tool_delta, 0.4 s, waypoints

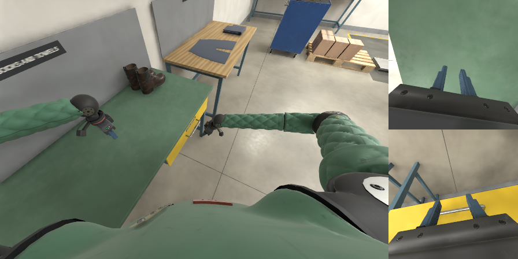R 79 826 573, -42 88 21, -44 1 -90, 60. L -424 566 370, 0 100 0, -83 0 56, 30. Base. Head -8 54. Camera 917, 0 81 58, 100 0 0

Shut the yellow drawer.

R536499416500500500500 L499500500500500500500 B500500499
